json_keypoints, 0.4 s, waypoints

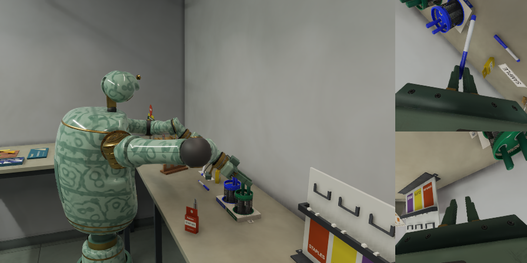R 534 -309 1059, 74 -32 -60, 40 92 0, 21. L 522 98 1057, 72 -23 -66, -19 84 -51, 10. Base. Camera -71 -1351 1540, 34 91 -23, 94 -35 1
{"right": {"points": [445.3, -270.3, 1130.3, 525.4, -327.8, 1058.9, 541.8, -290.4, 1058.8]}, "left": {"points": [435.7, 126.0, 1135.7, 519.1, 110.9, 1049.4, 524.9, 85.5, 1064.7]}, "base": [0.0, 0.0, 0.000]}

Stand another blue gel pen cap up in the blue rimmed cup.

{"right": {"points": [445.6, -270.9, 1130.2, 525.7, -328.3, 1058.7, 542.1, -290.9, 1058.6]}, "left": {"points": [442.3, 31.6, 1139.2, 548.6, 22.9, 1082.4, 546.7, -4.0, 1089.9]}}
